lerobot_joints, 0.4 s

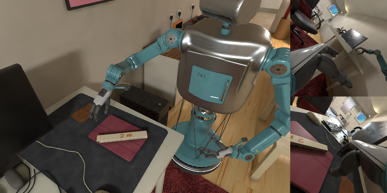R joints 25 51 -7 112 36 -63 20, 569 -380 827, 23 -5 -97, 97 6 22, 57, tips 15 12 125, 21 82 125, 4 84 125. L joints 1 33 -45 74 -4 57 113, 293 97 660, -8 -98 17, -100 9 2, 96, tips 15 12 123, 21 -106 124, 4 -106 125. Torso joints 203. Camera 928 135 1432, -63 -44 -64, -57 82 0
{"right_j1.pos": 24.9, "right_j2.pos": 51.3, "right_j3.pos": -7.4, "right_j4.pos": 112.1, "right_j5.pos": 36.2, "right_j6.pos": -63.1, "right_j7.pos": 20.0, "right_grip.pos": 59, "right_thumb_x.pos": 15.2, "right_thumb_y.pos": 11.6, "right_thumb_z.pos": 124.7, "right_index_x.pos": 20.7, "right_index_y.pos": 82.2, "right_index_z.pos": 125.4, "right_middle_x.pos": 4.2, "right_middle_y.pos": 84.3, "right_middle_z.pos": 125.4, "left_j1.pos": 0.9, "left_j2.pos": 33.4, "left_j3.pos": -45.1, "left_j4.pos": 73.6, "left_j5.pos": -3.6, "left_j6.pos": 57.3, "left_j7.pos": 112.5, "left_grip.pos": 100, "left_thumb_x.pos": 15.1, "left_thumb_y.pos": 11.9, "left_thumb_z.pos": 123.1, "left_index_x.pos": 21.2, "left_index_y.pos": -105.6, "left_index_z.pos": 124.3, "left_middle_x.pos": 4.1, "left_middle_y.pos": -106.1, "left_middle_z.pos": 125.3, "t1.pos": 202.6}

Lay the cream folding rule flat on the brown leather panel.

{"right_j1.pos": 34.4, "right_j2.pos": 50.8, "right_j3.pos": -17.9, "right_j4.pos": 112.5, "right_j5.pos": 41.6, "right_j6.pos": -66.4, "right_j7.pos": 7.2, "right_grip.pos": 61, "right_thumb_x.pos": 15.3, "right_thumb_y.pos": 9.8, "right_thumb_z.pos": 124.7, "right_index_x.pos": 20.7, "right_index_y.pos": 83.2, "right_index_z.pos": 125.4, "right_middle_x.pos": 4.2, "right_middle_y.pos": 83.7, "right_middle_z.pos": 125.3, "left_j1.pos": 0.9, "left_j2.pos": 33.5, "left_j3.pos": -45.1, "left_j4.pos": 73.6, "left_j5.pos": -3.6, "left_j6.pos": 57.3, "left_j7.pos": 112.5, "left_grip.pos": 100, "left_thumb_x.pos": 15.1, "left_thumb_y.pos": 11.9, "left_thumb_z.pos": 123.1, "left_index_x.pos": 21.2, "left_index_y.pos": -105.6, "left_index_z.pos": 124.3, "left_middle_x.pos": 4.1, "left_middle_y.pos": -106.1, "left_middle_z.pos": 125.3, "t1.pos": 202.6}
